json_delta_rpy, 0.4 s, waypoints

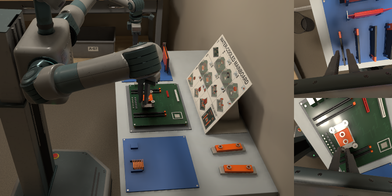R 456 -39 919, -1 0 -100, 88 -47 0, 16. L 403 425 922, 0 0 -100, 11 -99 0, 23. Base. Camera 444 -1229 1863, 2 79 -61, 100 0 4

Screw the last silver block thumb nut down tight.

{"right": {"position": {"x": 0.5, "y": -0.1, "z": 0.3}, "rotation": {"roll": 0.2, "pitch": -0.6, "yaw": -1.2}, "grip": 0.24}, "left": {"position": {"x": 0.1, "y": -0.1, "z": 0.2}}}
